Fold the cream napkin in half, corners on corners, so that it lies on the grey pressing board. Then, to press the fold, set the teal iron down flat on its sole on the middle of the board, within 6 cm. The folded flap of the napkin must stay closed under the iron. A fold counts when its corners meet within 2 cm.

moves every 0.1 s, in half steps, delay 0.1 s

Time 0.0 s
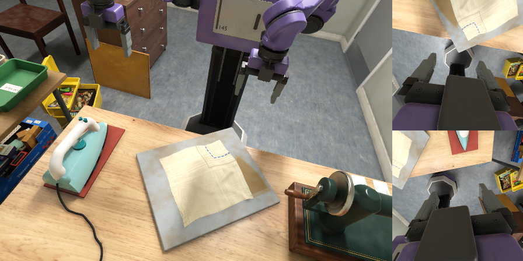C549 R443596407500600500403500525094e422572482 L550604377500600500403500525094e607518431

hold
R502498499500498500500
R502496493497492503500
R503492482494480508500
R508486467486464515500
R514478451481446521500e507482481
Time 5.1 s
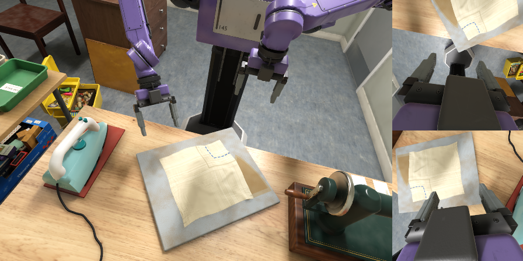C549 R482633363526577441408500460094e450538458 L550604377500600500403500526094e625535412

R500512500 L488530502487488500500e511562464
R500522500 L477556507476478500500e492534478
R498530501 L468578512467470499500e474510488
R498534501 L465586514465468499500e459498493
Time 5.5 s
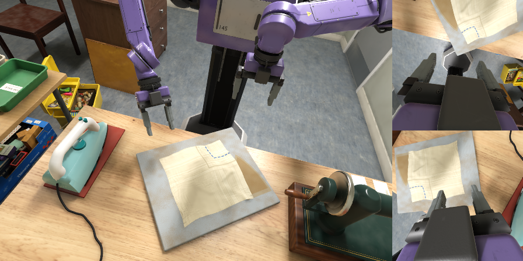C549 R483635363526577441408500460060e450538457 L548609378501600493402502518086e628546405

R498536501 L463588516463468497500e445492494
R501536502 L465586514463468497500e431490496
R500534500 L465586514463468497500e418490499
R500536500 L468586514463468500500e406494501
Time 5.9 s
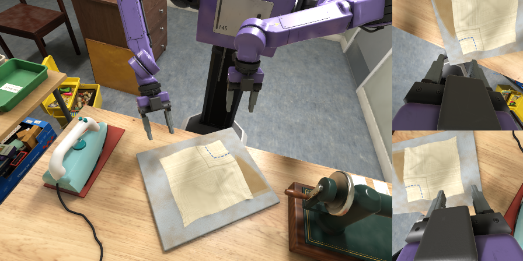C549 R482641363526577441408500460060e450542454 L542625380507596472400507497060e617545404

R500536500 L466586516463468500500e395498506
R501536502 L466586516463468500500e384502512
R501536502 L467586517462468498500e371512518
R500536500 L469586516462466498500e366522525
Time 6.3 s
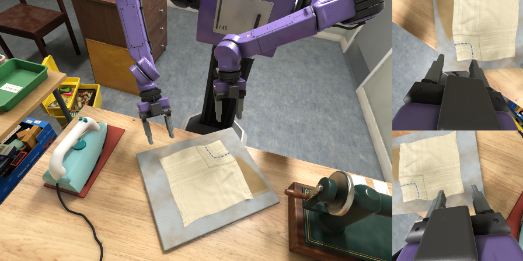C549 R482646363526577441408500460060e450544452 L537637382514589457402506481060e604545404

R500534500 L467584517462466498500e364534532
R500532500 L470576515465470499500
R500522500 L479554513476478500500
L488528508
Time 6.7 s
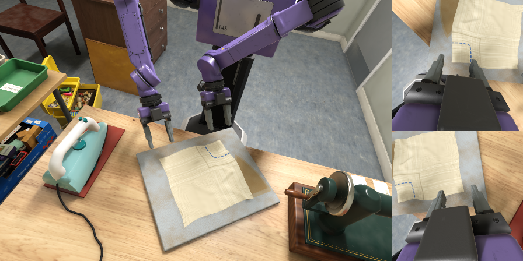C549 R482652363526577441408500460060e450547450 L532650384524579443407502463060e582550408

L495510504496496501500
hold
hold
R502504499500500500464 L503504497500500500464
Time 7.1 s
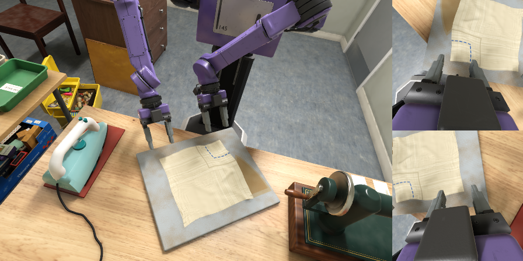C549 R482653363526577441408500460060e450548449 L531653385526577441409500460060e576552411

R507530486 L508528485
R515556474 L516556473e499538483
R518574466500498500500 L517574467e496552480
R515574469 L517576470e494554481
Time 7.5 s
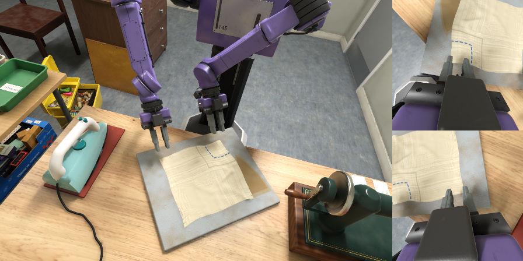C549 R484659360526577441409500460024e452554444 L533659382526577441409500459024e576556409

R510552481 L510552481
R503528495 L505528493
hold
hold
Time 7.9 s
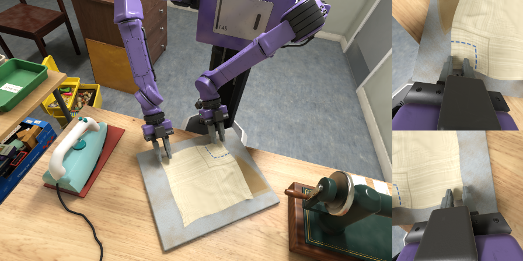C549 R485666358527577441409500459024e453560441 L534666379526577441409500459024e575561407

hold
hold
R500502500 L500502500
R500504497 L497504500
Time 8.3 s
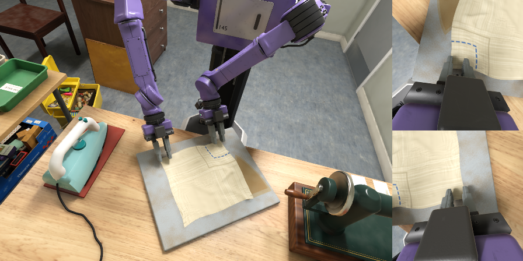C549 R485666358527577441409500459024e453560441 L534666379526577441409500459024e575561407

R500510497500502503500 L497508500
R500514497 L497512500
R500516500 L500516500
R500516500500500500500 L500516500
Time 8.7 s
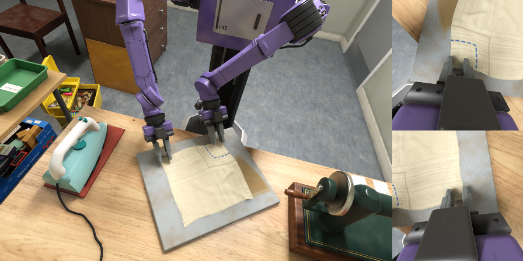C549 R485667357525576441409499460024e454560440 L534667379526576441409500460024e574562408

R500500500 L500500500
hold
hold
L502500499
